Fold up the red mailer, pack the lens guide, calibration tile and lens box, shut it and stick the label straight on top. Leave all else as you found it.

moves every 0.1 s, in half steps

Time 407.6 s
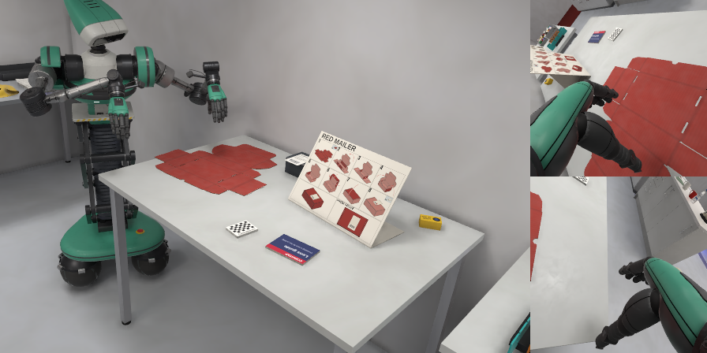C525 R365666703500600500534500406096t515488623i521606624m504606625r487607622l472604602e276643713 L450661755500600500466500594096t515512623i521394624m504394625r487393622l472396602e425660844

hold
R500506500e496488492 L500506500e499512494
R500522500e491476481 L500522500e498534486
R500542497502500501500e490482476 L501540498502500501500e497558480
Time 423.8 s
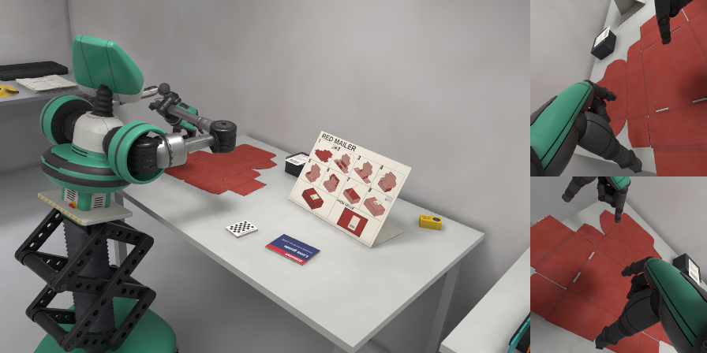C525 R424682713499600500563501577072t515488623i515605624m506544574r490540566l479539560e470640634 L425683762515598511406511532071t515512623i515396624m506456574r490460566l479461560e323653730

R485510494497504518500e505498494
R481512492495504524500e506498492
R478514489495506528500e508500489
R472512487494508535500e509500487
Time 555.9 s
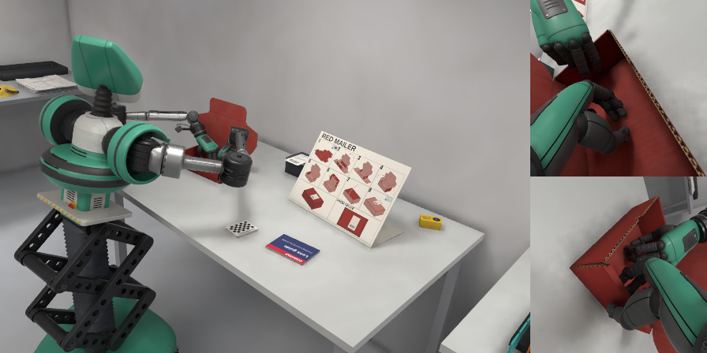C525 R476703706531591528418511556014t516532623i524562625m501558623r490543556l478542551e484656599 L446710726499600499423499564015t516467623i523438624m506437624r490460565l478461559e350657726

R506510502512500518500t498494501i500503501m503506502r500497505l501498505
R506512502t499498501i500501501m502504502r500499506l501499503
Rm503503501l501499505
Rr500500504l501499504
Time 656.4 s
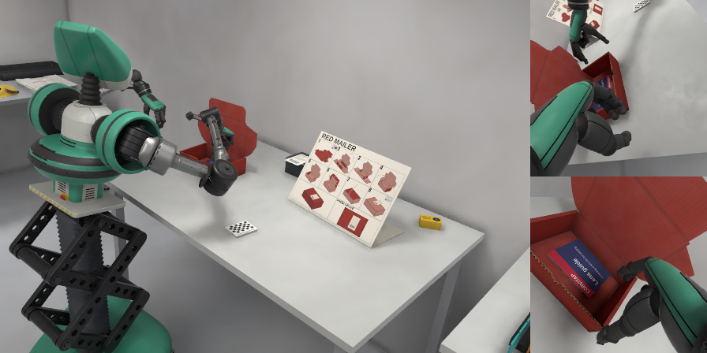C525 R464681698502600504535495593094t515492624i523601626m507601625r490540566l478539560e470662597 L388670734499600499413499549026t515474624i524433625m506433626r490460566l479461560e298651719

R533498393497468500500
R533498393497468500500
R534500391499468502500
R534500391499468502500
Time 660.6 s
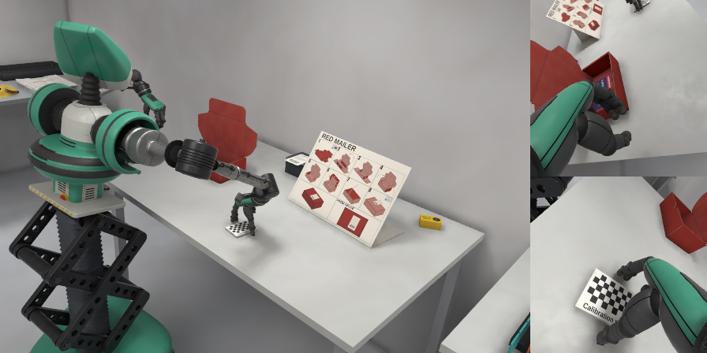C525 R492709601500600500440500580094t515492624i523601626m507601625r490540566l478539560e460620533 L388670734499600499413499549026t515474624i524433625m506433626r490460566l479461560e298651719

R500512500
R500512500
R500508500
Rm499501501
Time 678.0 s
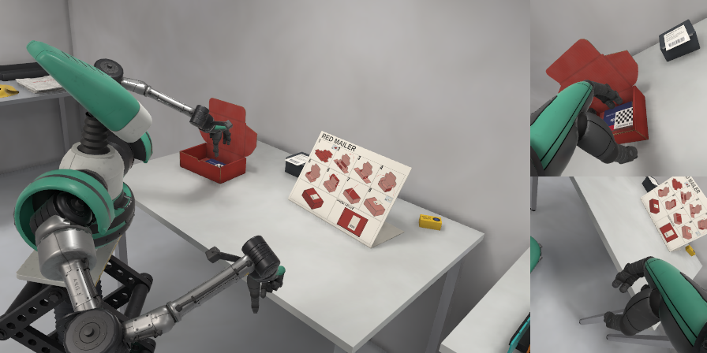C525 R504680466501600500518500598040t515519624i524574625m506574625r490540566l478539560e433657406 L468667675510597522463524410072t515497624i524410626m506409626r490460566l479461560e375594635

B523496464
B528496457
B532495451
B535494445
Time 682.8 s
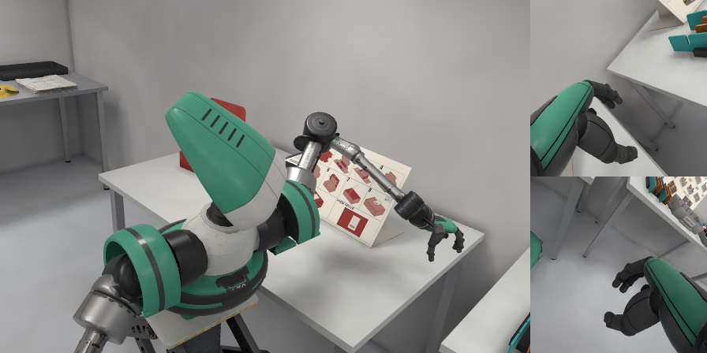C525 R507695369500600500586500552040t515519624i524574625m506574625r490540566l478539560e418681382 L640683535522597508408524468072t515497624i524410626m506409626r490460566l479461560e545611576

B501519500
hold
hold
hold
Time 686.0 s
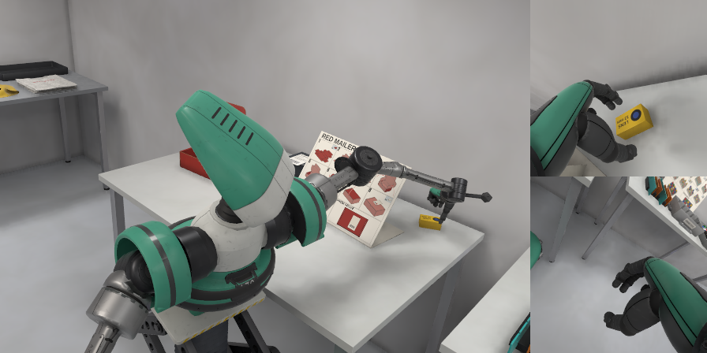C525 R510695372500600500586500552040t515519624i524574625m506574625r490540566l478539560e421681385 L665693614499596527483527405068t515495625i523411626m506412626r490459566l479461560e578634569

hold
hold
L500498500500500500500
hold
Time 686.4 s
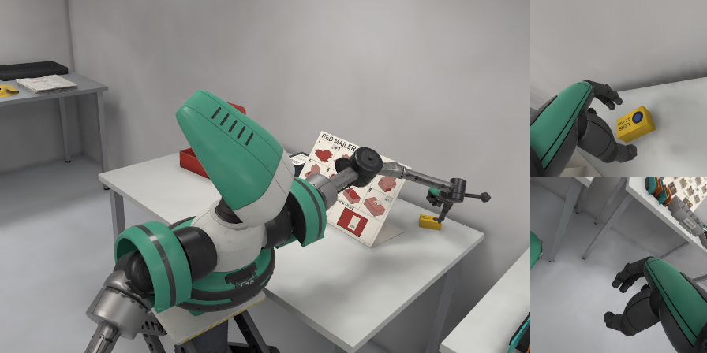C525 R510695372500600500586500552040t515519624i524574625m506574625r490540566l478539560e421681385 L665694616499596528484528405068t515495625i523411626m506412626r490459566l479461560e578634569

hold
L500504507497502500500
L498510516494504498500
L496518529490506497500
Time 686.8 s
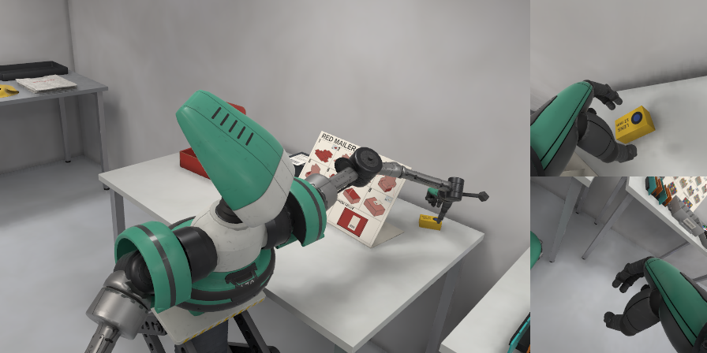C525 R510695372500600500586500552040t515519624i524574625m506574625r490540566l478539560e421681385 L665695618500597525483525405068t515495625i523411626m506412626r490459566l479461560e578634570

L494522540487506498500
L496526536487506498500
L497526525491504499500
L499522512
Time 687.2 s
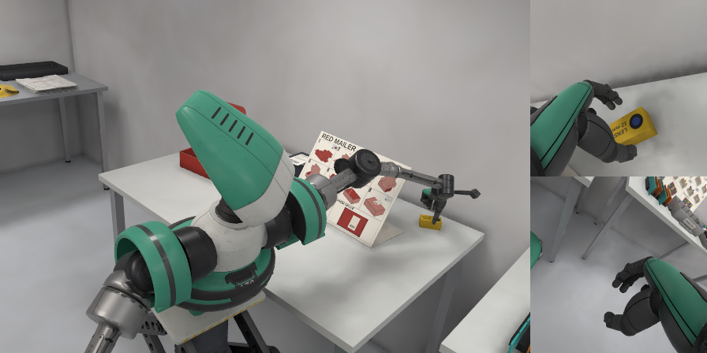C525 R510695372500600500586500552040t515519624i524574625m506574625r490540566l478539560e421681385 L665701624502598517479517404068t515495625i523411626m506412626r490459566l479461560e578636570

L499516504
L500508500500500500500
hold
hold
L500506500
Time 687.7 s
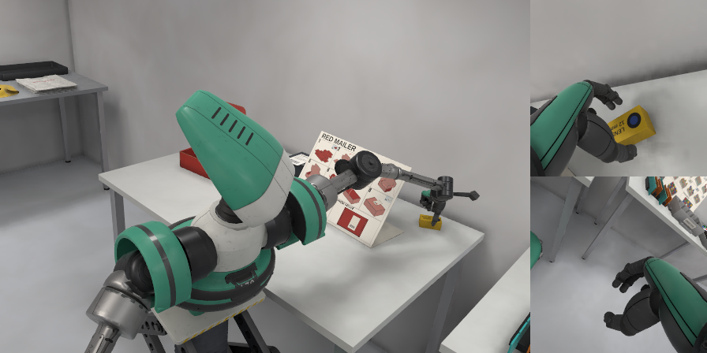C525 R510695372500600500586500552040t515519624i524574625m506574625r490540566l478539560e421681385 L665702625502598517479517404068t515495625i523411626m506412626r490459566l479461560e578637570

L500512500
L499522502
L499526502
L500524500
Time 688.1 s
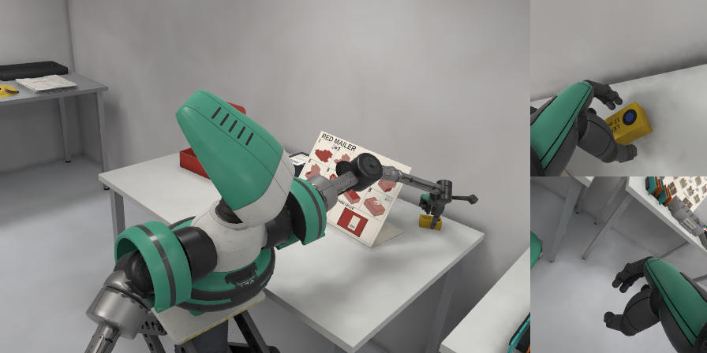C525 R510695372500600500586500552040t515519624i524574625m506574625r490540566l478539560e421681385 L665707625502598517479517404068t515495625i523411626m506412626r490459566l479461560e579639570

L500516500
hold
hold
hold
hold
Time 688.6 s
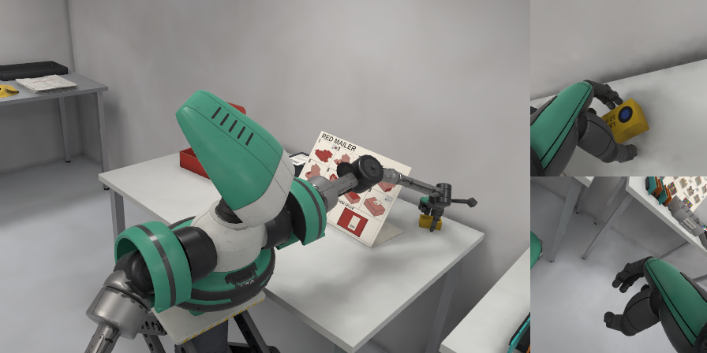C525 R510695372500600500586500552040t515519624i524574625m506574625r490540566l478539560e421681385 L665709625502598517479517404068t515495625i523411626m506412626r490459566l479461560e579640569

L500500500t500498500i500501500m500503500
Lt500492500i500507500m500508500
Lt500489500i500511500m500512500
Lt500489500i500511500m500512500
Lt500490500i500511500
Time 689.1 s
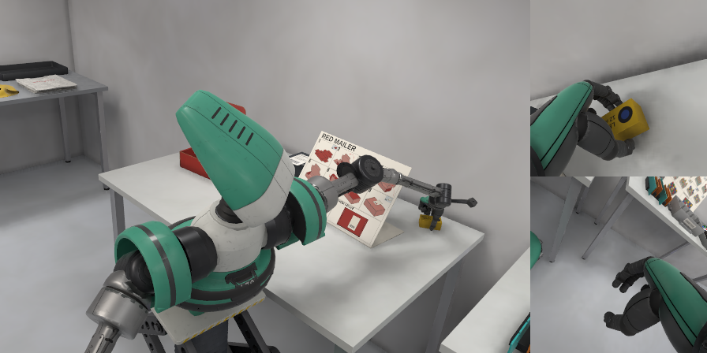C525 R510695372500600500586500552040t515519624i524574625m506574625r490540566l478539560e421681385 L665709625502598517479517404047t515484625i523422626m506423626r490459566l479461560e579640569

Lt500492500i500506500m500506500
Lt500503500m500500499
Lt500493499i500505499m500506498r500500499l500500499
Lt501482496i499509498m500510497r500500497l500500497
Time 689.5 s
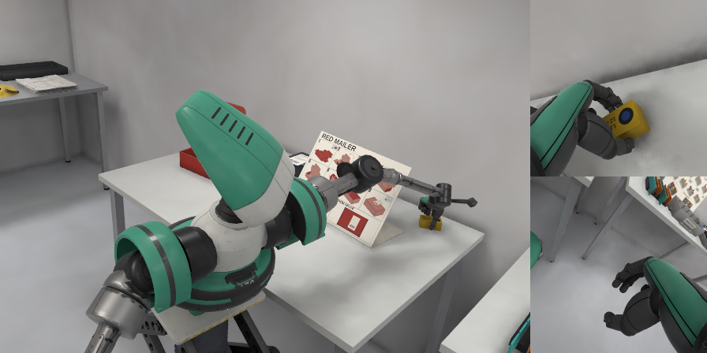C525 R510695372500600500586500552040t515519624i524574625m506574625r490540566l478539560e421681385 L665709625502598517479517404043t515484625i523426626m506426625r490459566l479461560e579640569

Lt502473493i499512497m500513496l501500497
Lr500500497
Lt502473493i499514497m499514496r500500497l501499498
Ll501500498
Lr500500497l500500498
Lm500514496l500500498
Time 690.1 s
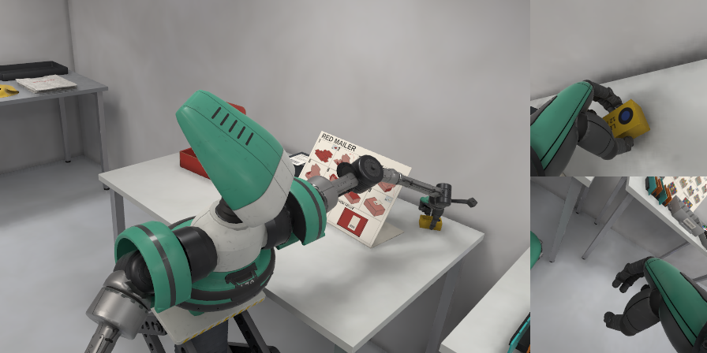C525 R510695372500600500586500552040t515519624i524574625m506574625r490540566l478539560e421681385 L665709625502598517479517404039t515482624i524428625m506427625r490460560l479461555e579640569

Li499513497r500499497l500500498
L498494499
L498484499r500499498l500499498
L499470494
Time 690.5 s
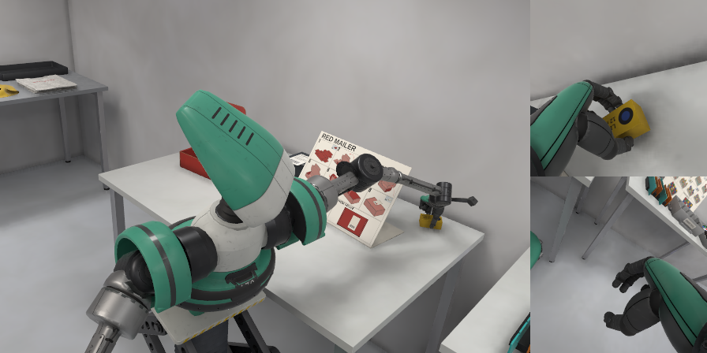C525 R510695372500600500586500552040t515519624i524574625m506574625r490540566l478539560e421681385 L664707625502598518480517404040t515482624i524428625m506427625r490459557l479460552e579639570

L502458487r499499498
L503448475500502500500
L504444464500504500500r499499499l500499499
L502448442500510500500
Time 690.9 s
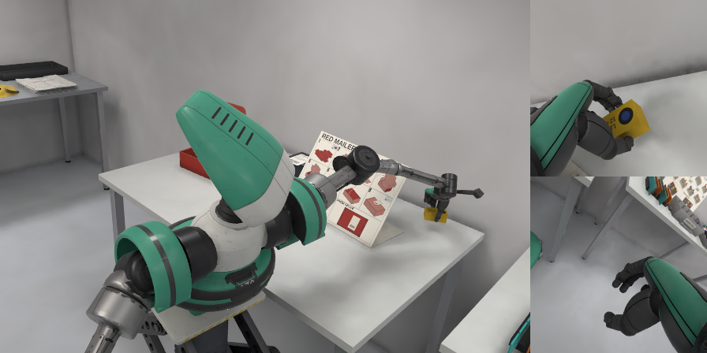C525 R510695372500600500586500552040t515519624i524574625m506574625r490540566l478539560e421681385 L665696618502598518478518404040t515482624i524428625m507427625r490458556l478459551e576634571

L499456423498518499500
L498460407498526499500
L498464400498530499500
L493470397498532499500
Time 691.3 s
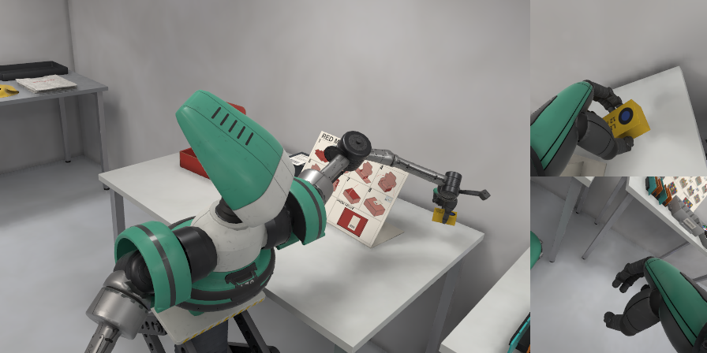C525 R510695372500600500586500552040t515519624i524574625m506574625r490540566l478539560e421681385 L665689601506598517463518409039t515482624i524428625m507427625r489457556l478458551e569624574

L488474400497532500500
L477482405496536502500
L469488406495538504500
L464490410495538504500
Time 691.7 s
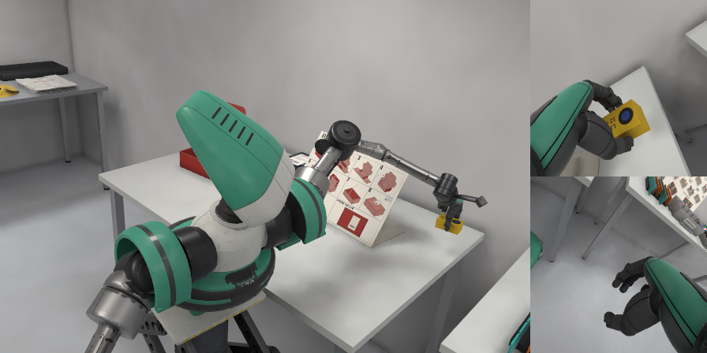C525 R510695372500600500586500552040t515519624i524574625m506574625r490540566l478539560e421681385 L661685581509599514441516421039t515482624i524428625m507427625r489457556l478458551e561617576

L465490408495538504500
L465492408495538504500
L465492408495540504500
L464492410496540505500
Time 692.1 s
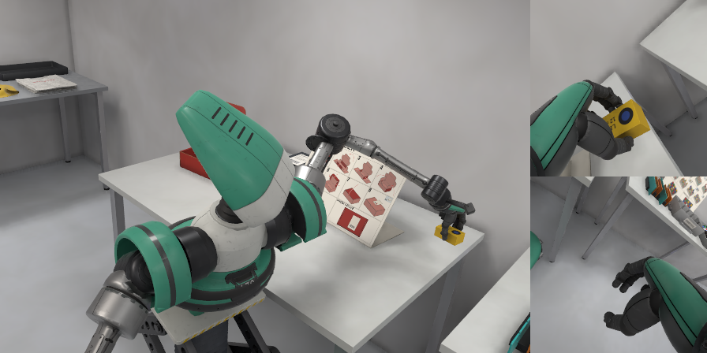C525 R510695372500600500586500552040t515519624i524574625m506574625r490540566l478539560e421681385 L652683559510599508419513443039t515482624i524428625m507427625r489457556l478458551e554613578

L464492410496538505500
L463494412498538503500
L461496413498538503500
L460496415498538506500
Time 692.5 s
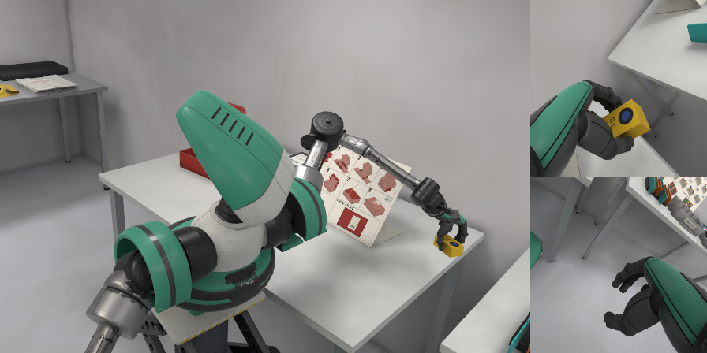C525 R510695372500600500586500552040t515519624i524574625m506574625r490540566l478539560e421681385 L644681541509599504406510467039t515482624i524428625m507427625r489457556l478458551e549612579

L456498417498538506500
L456498417498538506500
L458500418498538506500
L459500416498538506500
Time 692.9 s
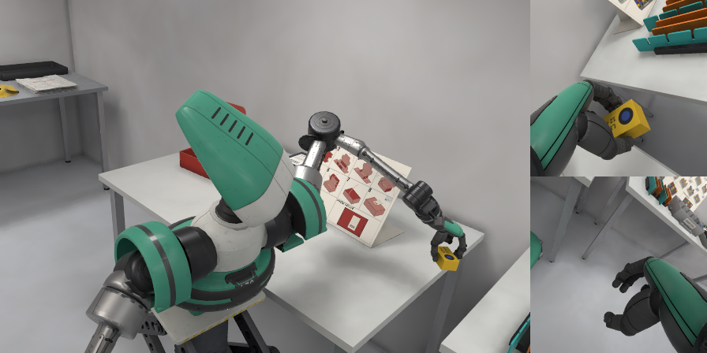C525 R510695372500600500586500552040t515519624i524574625m506574625r490540566l478539560e421681385 L636681525506600502401507490039t515482624i524428625m507427625r489457556l478458551e548612579

L459500416498538506500
L458498418499538504500
L458498418499538504500
L456498417499538504500
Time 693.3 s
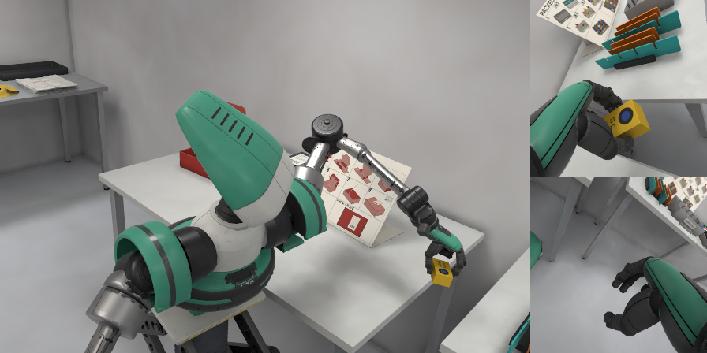C525 R510695372500600500586500552040t515519624i524574625m506574625r490540566l478539560e421681385 L627681508503600501402503518039t515482624i524428625m507427625r489457556l478458551e551614579

L460498419499538504500t503473493
L466500434499530504500
L477500454499522504500
L488500476
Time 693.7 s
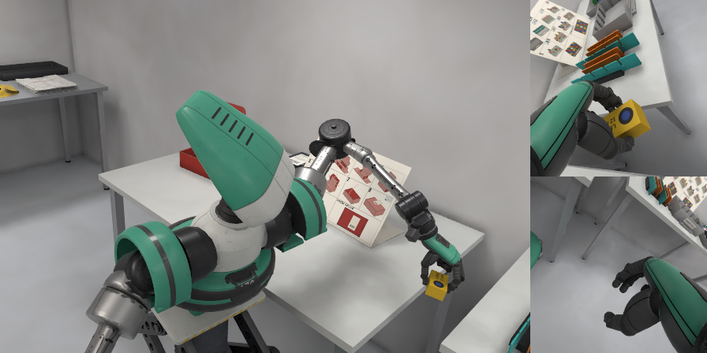C525 R510695372500600500586500552040t515519624i524574625m506574625r490540566l478539560e421681385 L619681493500600500409500540039t516482624i524428625m506427625r489457556l478458551e557616578

L496498492
hold
hold
R500498500 L499498502
R499486502e502490504 L499486502e498488503
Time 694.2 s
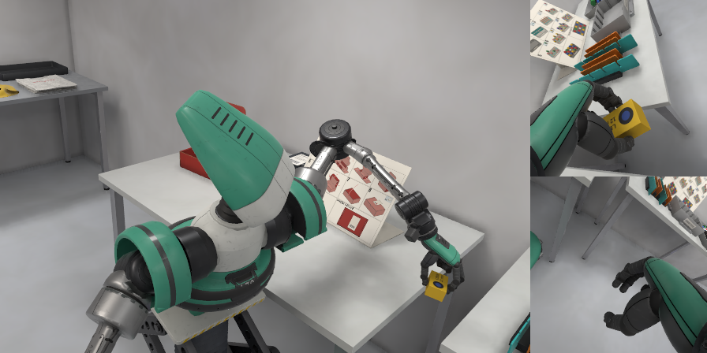C525 R510695372500600500586500552040t515519624i524574625m506574625r490540566l478539560e421681385 L619681493500600500409500540039t516482624i524428625m506427625r489457556l478458551e558617578

R499466502498500499500e504474508 L499466502498500499500e499470504
R499448502e505458511 L499450502e501456508
R499444502e507454510 L498444503e505454506
R499450502e507456510 L500450503e508458506
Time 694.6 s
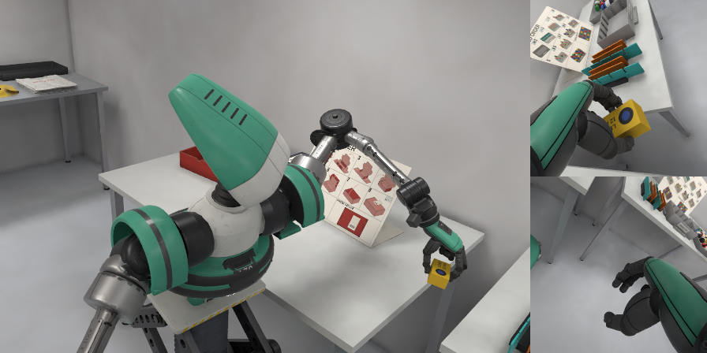C525 R510684372501600499586500551040t515519624i524574625m506574625r490540566l478539560e423673386 L619670493501600499409501540039t516482624i524428625m506427625r489457556l478458551e558609579

R500460500e505458511 L501458498e509460504
R501472498e503462512 L501470498e513464502
R501486498502500501500e503472512 L501484498502500501500e514472501
R500498500e503490507
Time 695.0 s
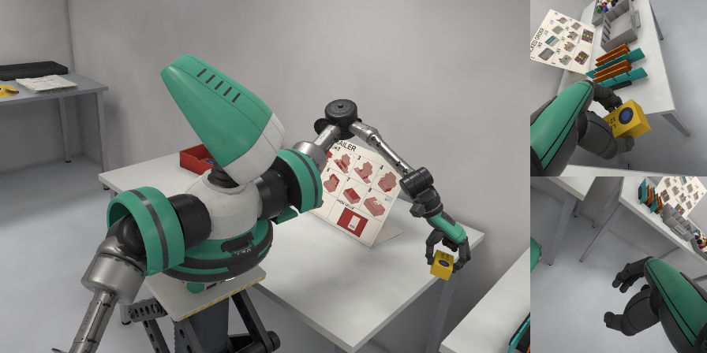C525 R510679372500600500586500552040t515519624i524574625m506574625r490540566l478539560e423666389 L619665493500600500409500540039t516482624i524428625m506427625r489457556l478458551e560602580

R500504500
L501500498
L501496498
hold
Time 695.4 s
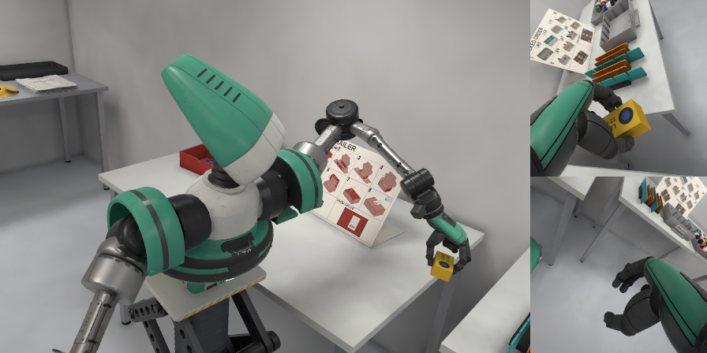C525 R510679372500600500586500552040t515519624i524574625m506574625r490540566l478539560e424666389 L619665493500600500409500540039t516482624i524428625m506427625r489457556l478458551e561602579

B497500503
B491498512
B482496523
B473493535
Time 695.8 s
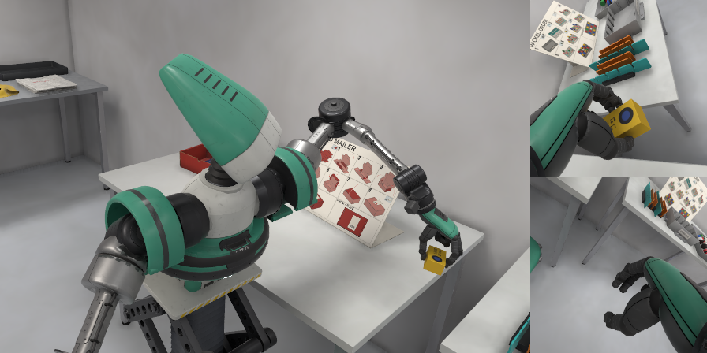C525 R512680376500600500583500556040t515519624i524574625m506574625r490540566l478539560e424666390 L615666502499600500407499536039t516482624i524428625m506427625r489457556l478458551e555602585

Lt501473493m499513497 B465491546
B458489556
B451488565
B446486572
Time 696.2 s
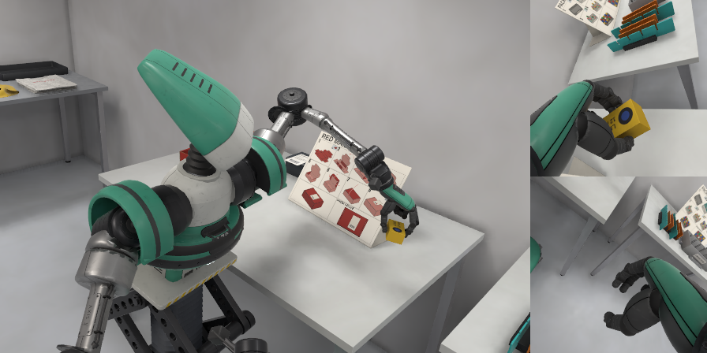C525 R516679396500600500572500569040t515519624i524574625m506574625r490540566l478539560e427666393 L596666538500600500402500520039t516482624i524428625m506427626r489457556l478458551e525602606

Lt501474493 B442484576
B440483579
Lt501475494m500512496 B439482581
B440483580
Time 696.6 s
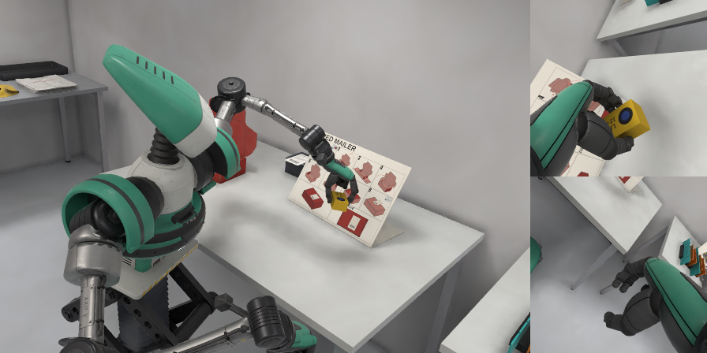C525 R515679422500600500555500584040t515519624i524574625m506574625r490540566l478539560e430666399 L561665579500600500400500497040t516482624i524428625m506427626r489457556l478458551e477602629

B442484577
B445485573
B449486567
Lt501476494i499512497 B456489559
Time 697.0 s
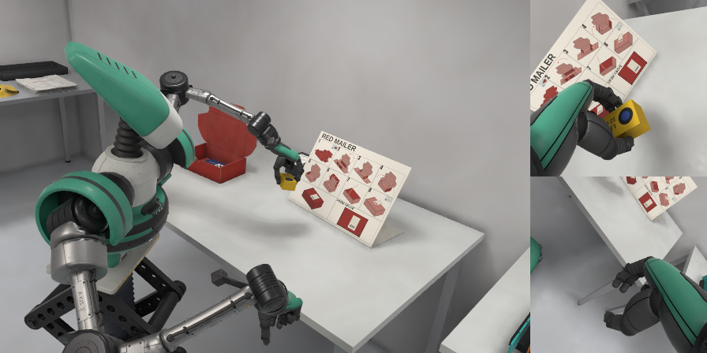C525 R511679443500600500538500592040t515519624i524574625m506574625r490540566l478539560e431666405 L526665605500600500402500478040t516482624i524428625m506427626r489457556l478458551e428602640

B463491549
B471493538
Lt501475494 B479495527
B489497515
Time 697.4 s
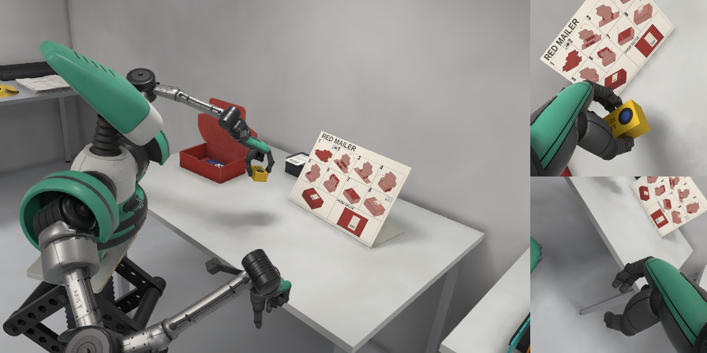C525 R506679455500600500526500596040t515519624i524574625m506574625r490540566l478539560e432666408 L501665618500600500406500466040t516482624i524428625m507428626r489457556l478458551e401602641

Lt501474493 B496501507
B499506509
B498512518
B497518528
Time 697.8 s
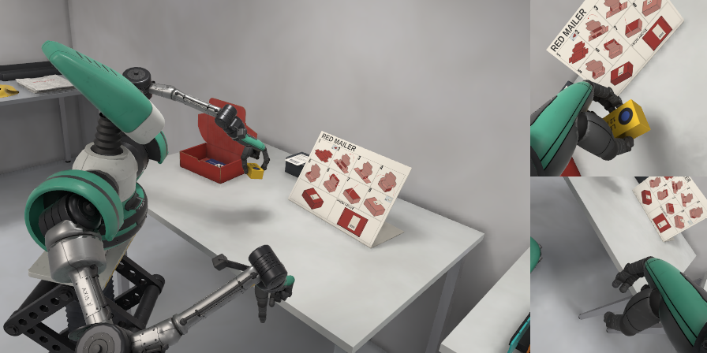C525 R508680463500600500523500597040t515519624i524574625m506574625r490540566l478539560e434666412 L497665625500600500407500462040t515482624i524428625m507427626r489457556l478458551e395602643

B496525537
B495531547
B493536555
B492540563
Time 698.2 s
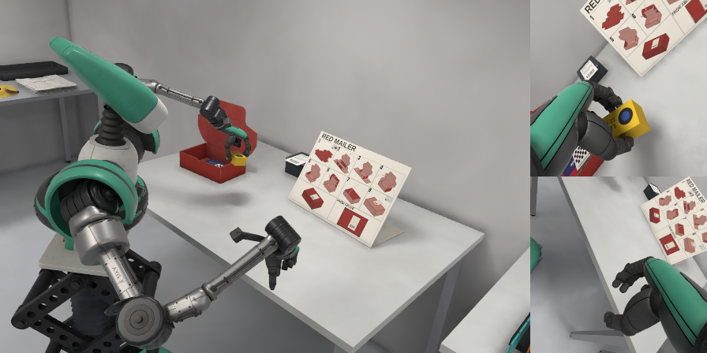C525 R514679494500600500508500600040t515519624i524574625m506574625r490540566l478539560e447666431 L479665653500600500414500450040t515482624i524428625m507427626r489457556l478458551e378602655

B491544569
B490548575
B488551579
B488553582
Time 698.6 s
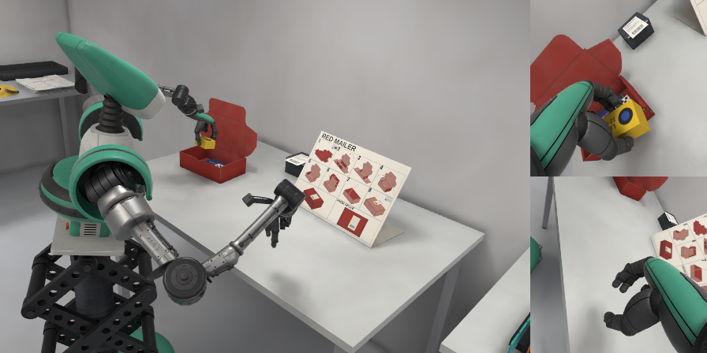C525 R513679543500600500486500599040t515519624i524574625m506574625r490540566l478539560e461666465 L444665690500600500427500432040t515482624i524428625m507427626r489457556l478458551e346602669

B488553583
B488553583
B488553583
B488552581
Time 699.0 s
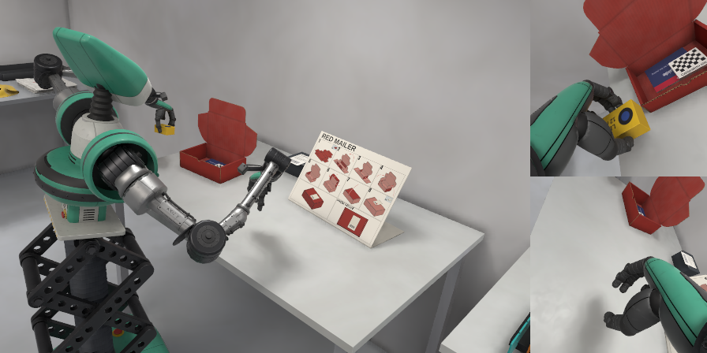C525 R500679594500600500463500593040t515519624i524574625m506574625r490540566l478539560e469666506 L397665721500600500446500416040t515482624i524428625m507427626r489457556l478458551e307602676

B489549577
B490546572
B491543567
B492539560
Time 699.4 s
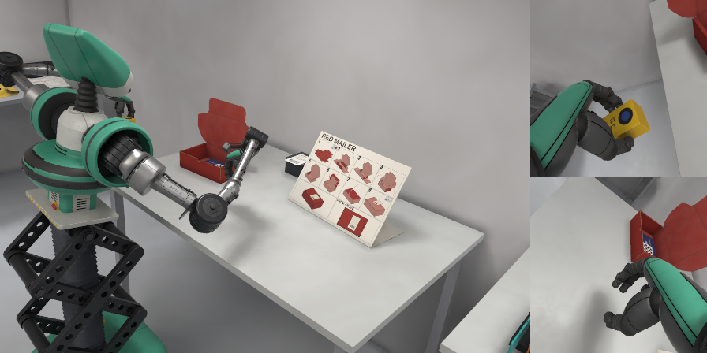C525 R479679634500600500444500583040t515519624i524574625m506574625r490540566l478539560e467666543 L353665737500600500464500407040t515482624i524428625m507427626r489457556l478458551e273602675

B493533552
B495528543
B496522534
B497516524
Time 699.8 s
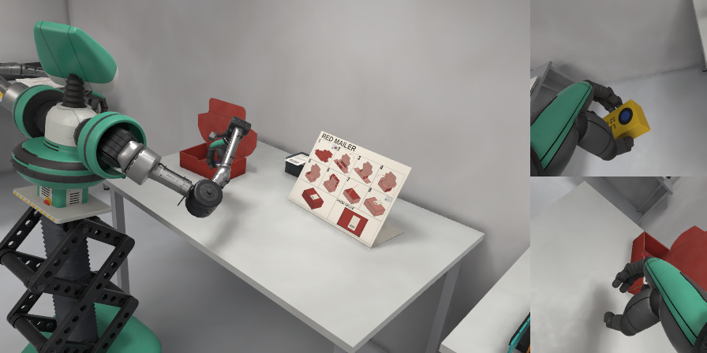C525 R463679655500600500435500576040t515519624i524574625m506574625r490540566l478539560e461666565 L326666742500600500475500403040t515482624i524428625m507427626r489457556l478458551e252602670

B498509514
hold
hold
Lt502473494i498512498m499513496
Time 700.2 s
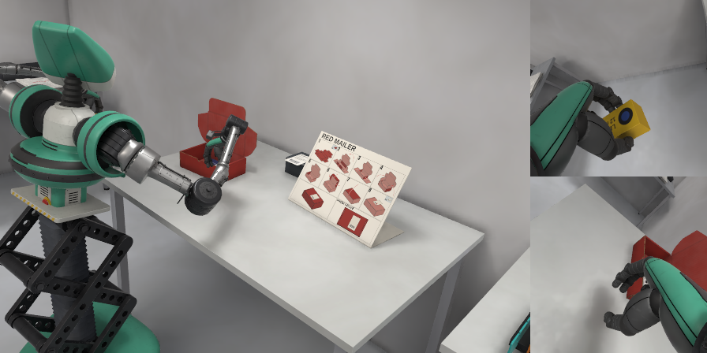C525 R462679657500600500434500575040t515519624i524574625m506574625r490540566l478539560e460666569 L323665742500600500477500403040t515482624i524428625m507427626r489457556l478458551e248602669

hold
hold
Lt502475494m500512496
Lt502476494i499511497m500511496
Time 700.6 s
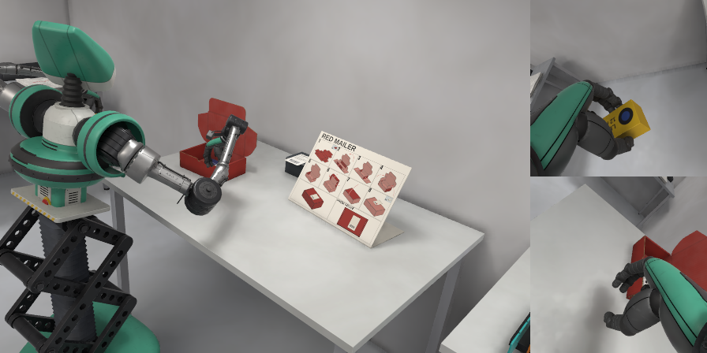C525 R461679657500600500434500575040t515519624i524574625m506574625r490540566l478539560e460666569 L323665742500600500477500403040t516482624i523428626m506428626r489457556l478458551e248602669

Lt502477495m500511497
hold
Lt502475494
Lt501474493i499512497m500512496
B504500499
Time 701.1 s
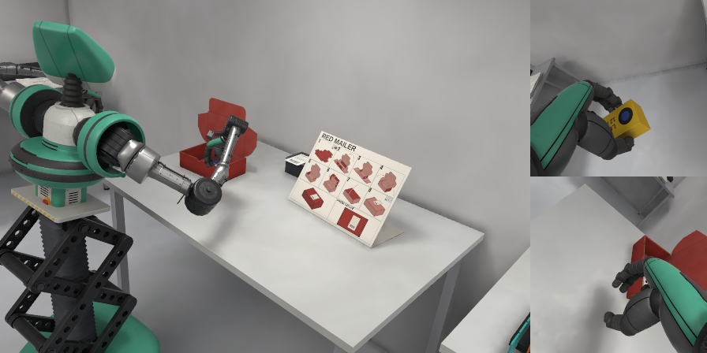C525 R461679657500600500434500575040t515519624i524574625m506574625r490540566l478539560e460666569 L323665742500600500477500403040t516482624i523428625m506427626r489457556l478458551e248602669

B513500498
Lt502473493i499513497m499513496 B523500497
B529500496
B530500495
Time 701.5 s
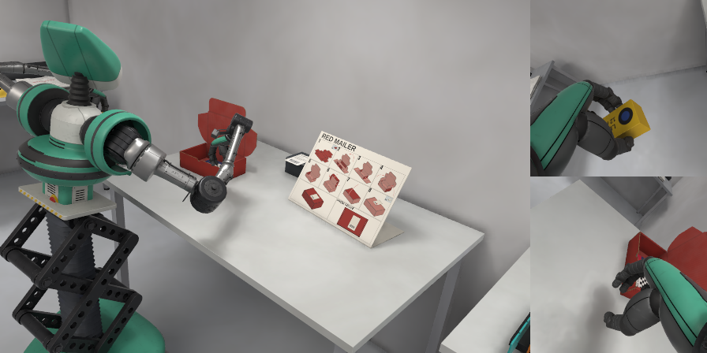C525 R467679662500600500434500575040t515519624i524574625m506574625r490540566l478539560e465666574 L329665748500600500476500403039t516482624i524428625m506428626r489457556l478458551e254602676

B526500496
B518500497
hold
hold
